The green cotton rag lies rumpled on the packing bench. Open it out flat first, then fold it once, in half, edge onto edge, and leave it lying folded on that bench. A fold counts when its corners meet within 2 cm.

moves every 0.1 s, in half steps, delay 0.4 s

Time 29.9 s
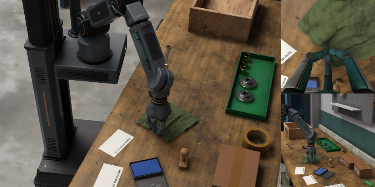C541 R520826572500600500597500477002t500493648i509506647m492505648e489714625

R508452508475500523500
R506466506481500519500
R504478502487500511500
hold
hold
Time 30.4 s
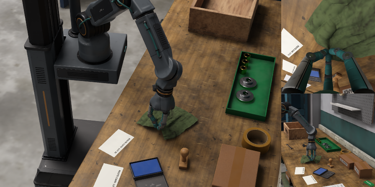C541 R521819573487598486597510477002t500494648i509506647m493506648e493709632

hold
hold
hold
R500500502
R500502504
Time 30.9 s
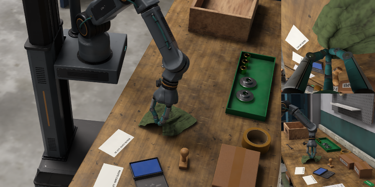C541 R522814573479595477596515475002t500494648i509506647m493506648e495708636

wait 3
R506490508489500512500
R511482515479500521500
R517476519469500529500
R519476521466500532500
R519476519464500532500
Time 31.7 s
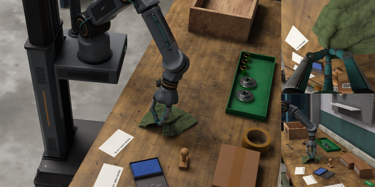C541 R522815573479595477596516475002t500494648i509506647m493506648e495708636

R521478521464500532500
R521480521464502530500
R523484525465504526500
R529490529461510518500
R534494538459516510500
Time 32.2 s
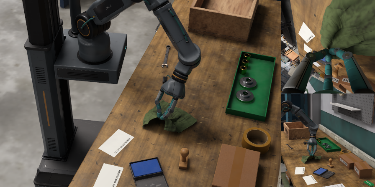C541 R525810576459581457591530470001t500494648i509506647m493506648e503709642

R538502542458518504500
R538510544460520498500
R540520544469522486500
R540528544477522475500
R538536544493518470500
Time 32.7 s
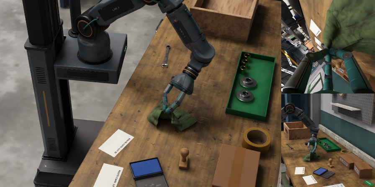C541 R530807582445559441583533455001t500494648i509506647m493506648e515715648

R536540540507512470500
R530538534517506475500
R525532525521500479500
R513520517517498487500
hold
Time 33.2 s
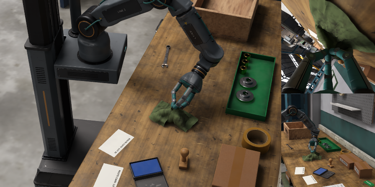C541 R539812592443556439578513439000t500494648i509506647m494504647e524722654

hold
hold
R500498500
hold
R502500500504494502500
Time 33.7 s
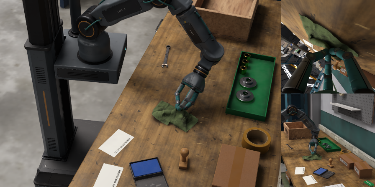C541 R543818596450568447579511439000t500494648i509506647m494503647e523721654

R504504500512484507500
R506506500517476511500
R508508502519470513500
R510508502519468513500
R510508502521468513500
R510506500521468513500
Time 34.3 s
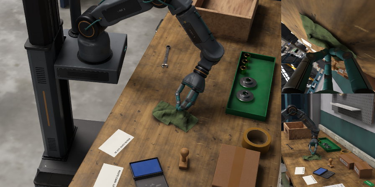C541 R544819596451569447582515444000t500494648i509506647m494503647e523721654

R508506500521468513500
R506506500515474511500
R504504500510484506500
hold
hold
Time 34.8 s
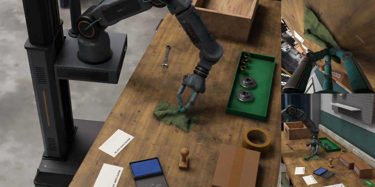C541 R546821597457573447590530468000t500494648i509506647m494503647e523720654

hold
hold
hold
R498496500
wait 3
Rt500512494m512493493
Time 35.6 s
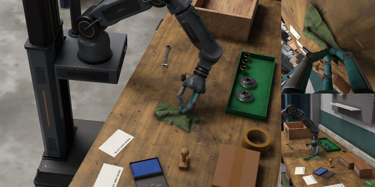C541 R547822597459574447591536479000t500494648i509506647m494503647e523720654

Rt500506496i492494495m506497495
Rt500494498i502500498m496503498
Rt500489498i508504499m489507499
Rt500486499i509505500m487508501
Rt500489501
Rm495503501
hold
R500496502
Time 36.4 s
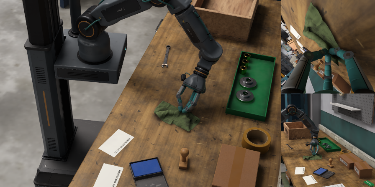C541 R547822596459574447591536479006t500489646i511506646m491505645e522720654

R506486508
R511472515t500495500i504502500m496502500
R511456519502502498500
R507446516506502494500
R498442506513506487500
R486444497521510479500
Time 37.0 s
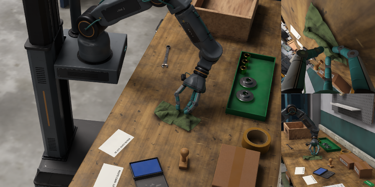C541 R547821597459574447591536479027t500479647i519511647m481511647e522720654

R479442489527512473500
R475440483529512471500
R473438481530512469500
R471440481530512469500
R471440481530512469500
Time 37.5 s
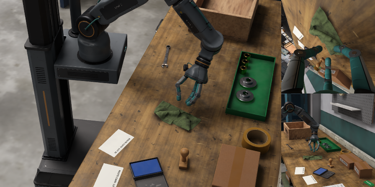C541 R548811599462580454592531478036t500474647i522513647m478513647e517712656

R471440481529512471500
R471440481531512471500
R471442483529512471500
R475448483527512473500
R479456487521510477500
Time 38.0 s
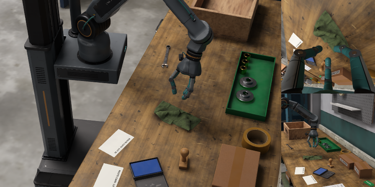C541 R543799596478595476595515474036t500474647i522513647m477513647e501702652

R486472491
R494486498506502494500
hold
hold
hold
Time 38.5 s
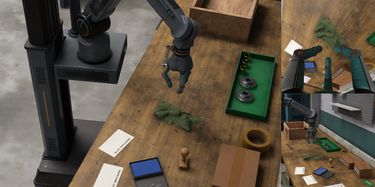C541 R538788593497600497595502468036t500474647i522513647m477513647e489697648

R496514496500502500500t500501500m501500500
R494532492
R491556488500504500500
R487576483500506500500
R485594479500508500500
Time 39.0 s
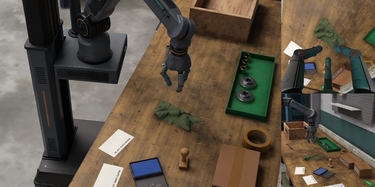C541 R538786593500600500594500467036t500474647i522513647m477513647e488697648

R483606477500508500500
R483608477500506500500
R485604481500506500500
R491588488
R496572496
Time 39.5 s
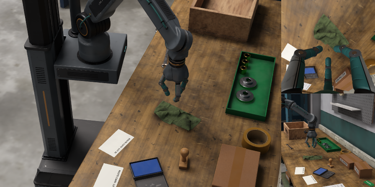C541 R536798590500600500593500464035t500475647i522513647m478513647e490700643

R498554500
R498540502
R498522502
R500510500
hold
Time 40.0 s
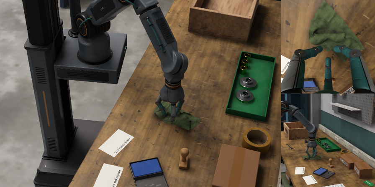C541 R533820586499600501592501460035t500475647i522513647m478513647e495709634

Rt500506500i495497500m504497500
hold
Rt500506500i495497500m504497500
Rt500506500i495497500m505497500
Rt500506500i495497500m505497500
